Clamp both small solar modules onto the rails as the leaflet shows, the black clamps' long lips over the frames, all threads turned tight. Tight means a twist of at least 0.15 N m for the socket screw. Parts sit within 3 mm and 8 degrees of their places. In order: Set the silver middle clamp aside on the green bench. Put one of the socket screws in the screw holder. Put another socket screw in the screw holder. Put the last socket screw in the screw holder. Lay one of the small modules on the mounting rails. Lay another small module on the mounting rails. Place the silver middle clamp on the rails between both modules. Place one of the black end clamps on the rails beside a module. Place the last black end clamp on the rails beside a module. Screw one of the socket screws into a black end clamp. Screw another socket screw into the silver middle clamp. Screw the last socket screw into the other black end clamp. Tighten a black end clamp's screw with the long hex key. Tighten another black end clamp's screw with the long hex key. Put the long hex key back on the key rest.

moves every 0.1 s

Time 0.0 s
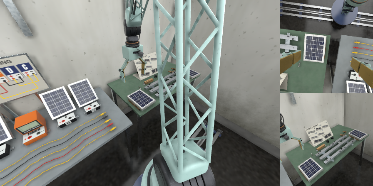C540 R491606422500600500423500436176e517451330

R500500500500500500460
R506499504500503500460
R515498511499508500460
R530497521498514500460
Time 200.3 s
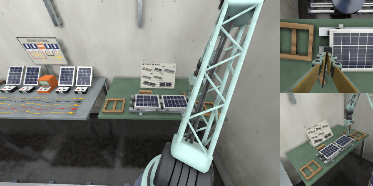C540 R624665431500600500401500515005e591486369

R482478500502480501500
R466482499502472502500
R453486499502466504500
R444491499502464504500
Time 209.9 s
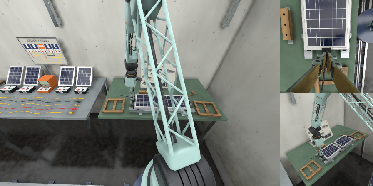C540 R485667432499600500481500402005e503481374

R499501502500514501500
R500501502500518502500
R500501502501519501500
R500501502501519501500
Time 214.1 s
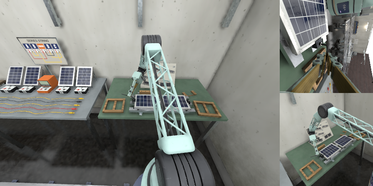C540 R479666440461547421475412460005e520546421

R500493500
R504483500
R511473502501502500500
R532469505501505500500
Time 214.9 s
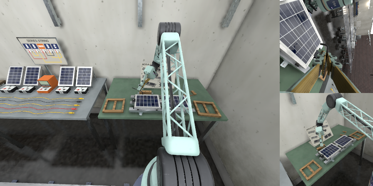C540 R506651444445550434451416477005e543529414

R546497508488531478500
R542498507487532478500
R541499507486533478500
R539499508485533480500
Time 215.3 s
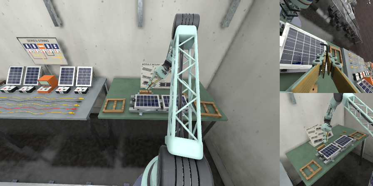C540 R524650447433557452428435524005e562519407

R538500507484533481500
R538500507483533482500
R538501506483534484500
R538501507482535485500
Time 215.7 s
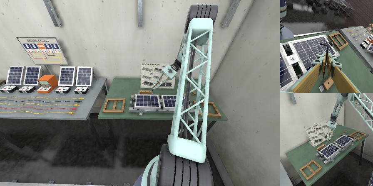C540 R540650450428564472441465572005e575511399

R537502506482535486500
R537502507481535488500
R537502506481536489500
R537502507481537490500
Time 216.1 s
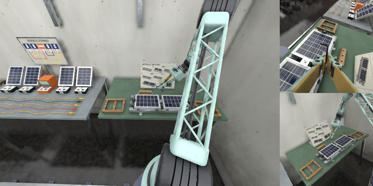C540 R556651453429570491484497599005e585504390

R536503506482537491500
R537504507482537492500
R537504506482537494500
R537504506482537495500
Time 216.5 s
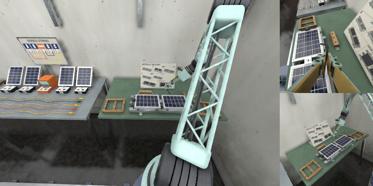C540 R572653456435576508538523589005e592499382

R537504506482538496500
R538504506483539497500
R538505506484539498500
R538506507485539500500
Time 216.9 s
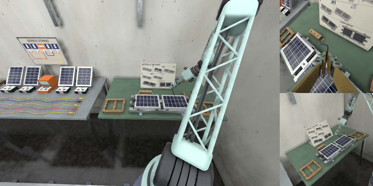C540 R588655458445580523579541546005e597495376

R538506507485539501500
R539506507486540501500
R539507507487540502500
R540508507488540502500
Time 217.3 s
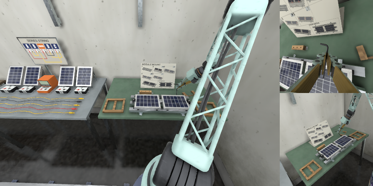C540 R605658461458584534586548486005e601493372

R541508507488541503500
R542509507490541504500
R544511508491541505500
R546513508493541505500
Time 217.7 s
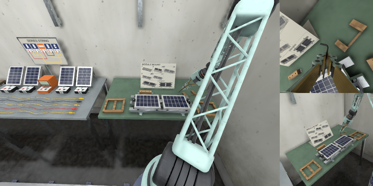C540 R623662464473587541557549434005e604494370

R549514509494539505500
R553519509497530503500
R557525510499520500500
R551534510500511499500
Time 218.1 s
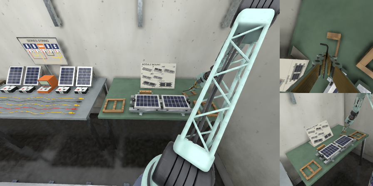C540 R646671467485588544525547415005e613502372

R540539508501506499500
R523537505501503498500
R508527503
R500516501
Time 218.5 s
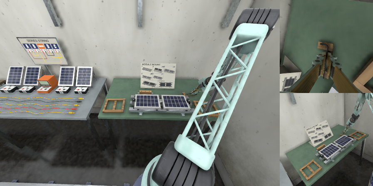C540 R655685469488588546521547414005e622514376

R498509501
hold
hold
hold
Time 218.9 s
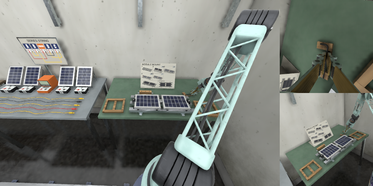C540 R654686469488588545522547414005e621515377

R500501500500500500510
R500501500500500500509
hold
hold
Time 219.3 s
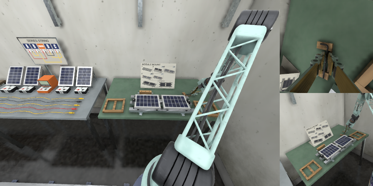C540 R654686469488588545522547414015e622516377

hold
hold
R500498499
R501494496
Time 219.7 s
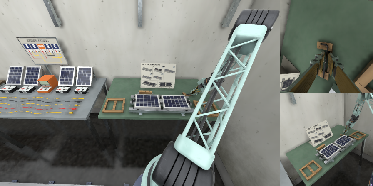C540 R654686469488588545522547414015e621515377

R501485494
R502476493
R500469494499495499540
R495465495499489497540
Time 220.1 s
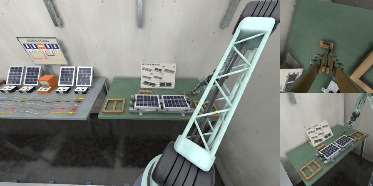C540 R654675466488588545527547416018e620508373

R486464494497481494540
R477466491495473491536
R471469490493468490500
R467471489491467490500
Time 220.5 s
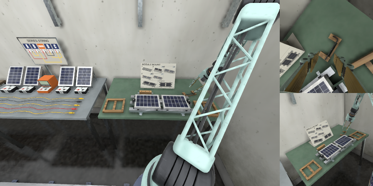C540 R644661462484593534563536431060e611497369

R467473488490467489500
R466474487489467488500
R468475488488468488500
R471478489487469488500
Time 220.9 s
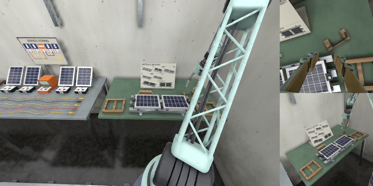C540 R631650457490599514592514464060e596488369

R477484492488472489500
R485490495490479491500
R493495498493487494500
hold
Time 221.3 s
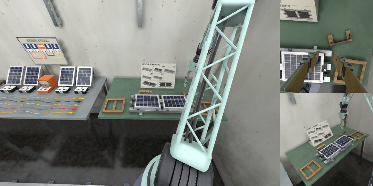C540 R625646455500600501599500489060e586486372

hold
hold
hold
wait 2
R500500499500499500500
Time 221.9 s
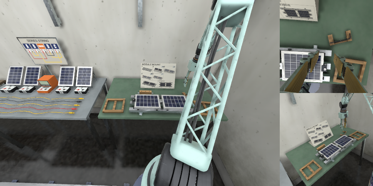C540 R625646455500600500599500489060e586486373

hold
R500500500
hold
hold
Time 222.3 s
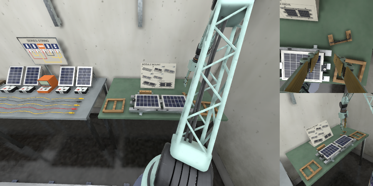C540 R625646455500600500600500490060e586486373

hold
hold
hold
hold
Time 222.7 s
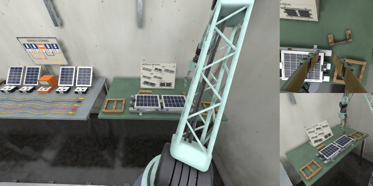C540 R625646455500600500600500490060e586486373

done
